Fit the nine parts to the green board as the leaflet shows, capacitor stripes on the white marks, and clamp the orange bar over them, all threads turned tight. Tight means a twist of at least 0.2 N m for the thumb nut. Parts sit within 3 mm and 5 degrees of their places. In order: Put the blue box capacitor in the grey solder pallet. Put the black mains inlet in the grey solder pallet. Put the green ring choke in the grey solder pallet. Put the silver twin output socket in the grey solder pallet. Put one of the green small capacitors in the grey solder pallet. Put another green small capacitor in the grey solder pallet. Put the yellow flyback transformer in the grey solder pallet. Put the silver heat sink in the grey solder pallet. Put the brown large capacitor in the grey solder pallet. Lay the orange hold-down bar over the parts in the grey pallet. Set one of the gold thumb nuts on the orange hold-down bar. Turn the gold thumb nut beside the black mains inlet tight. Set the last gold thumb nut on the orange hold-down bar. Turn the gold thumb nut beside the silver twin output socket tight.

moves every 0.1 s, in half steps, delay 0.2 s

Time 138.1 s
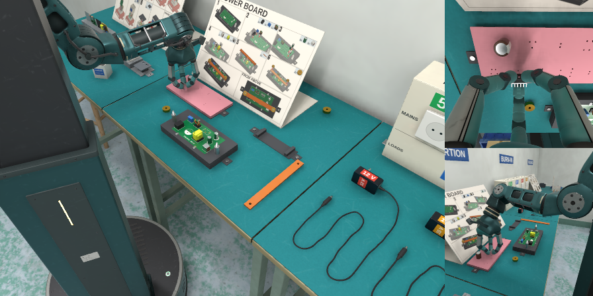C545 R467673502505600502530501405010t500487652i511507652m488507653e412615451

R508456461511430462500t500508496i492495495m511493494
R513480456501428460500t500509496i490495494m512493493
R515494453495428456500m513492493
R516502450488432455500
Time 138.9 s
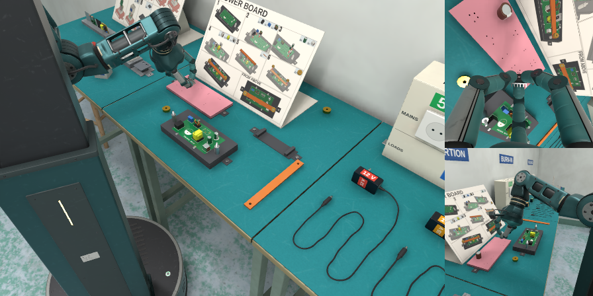C545 R474663484546585526588460473009t500488652i511506651m488507653e401619442

R517502448458444458500m512492493
R519500447451444466500
R521500446444444475500
R521498446440444486500
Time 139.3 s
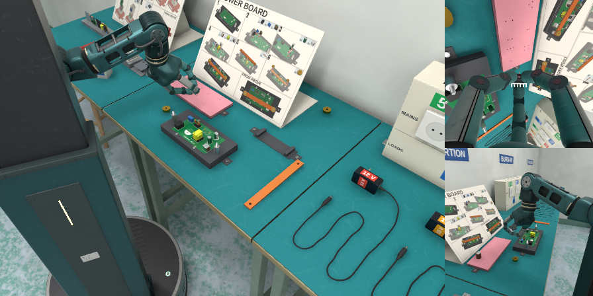C545 R477663473559577525573436524009t500488652i511506651m488507653e395620440

R522498448440442495500
R523498450443442505500
R522498452444440513500
R521498455448438520500
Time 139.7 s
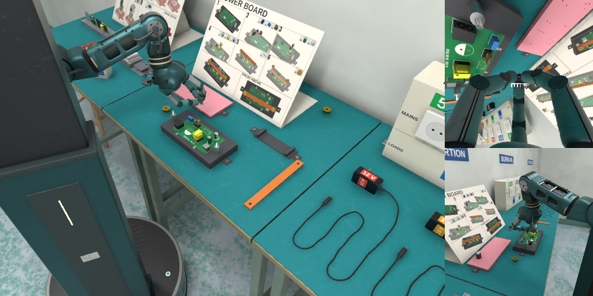C545 R482663461554583516549453574009t500488652i511506651m488507653e399620441

R522500457453438527500
R521506461461436534500
R517514465468436540500
R514528473477438546500
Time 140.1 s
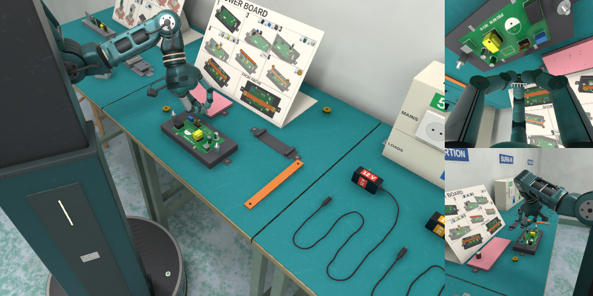C545 R485663451531595507513489599009t500488652i511506651m488507653e408617444

R511538481483442548500
R506526490490464531500
R500508496496486511500
R497500499t500508496i492496496m510493494
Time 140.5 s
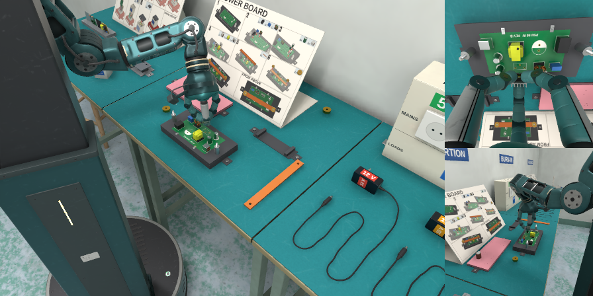C545 R487670447500600500476500597009t500488652i511506651m488507653e419613446

Rt500506497i494497497m509494495
R500502500i494497497m509493495
R502514504501500502500i494497497m509493495
R502524508502498504500i494497497m509493495
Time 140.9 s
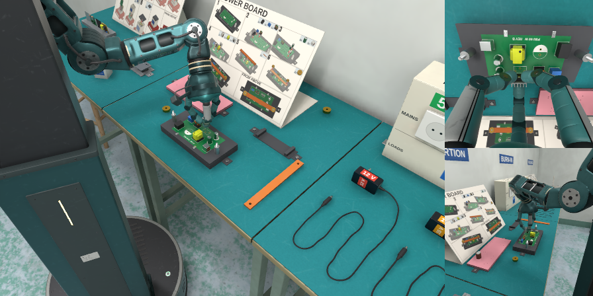C545 R486670447500600500475500597010t500488652i511507652m488507653e419613446

R501526506
R499520503i494497497m509493495
R498512501i494497497m509493495
R498508501i494497497m509493495
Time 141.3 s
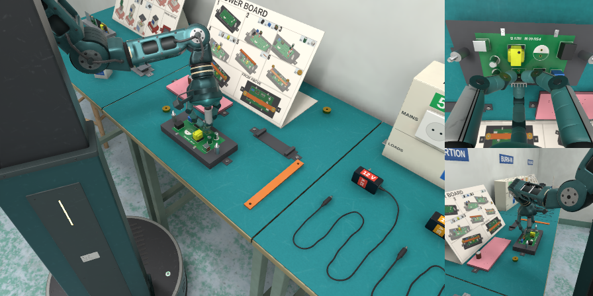C545 R487675448498600501474499597010t500488652i511507652m488507653e420613446

R500510500i494497497m509493495
R500510500t500507497i493497497m510493495
Ri492496496m511492494
Ri492496496m511492494
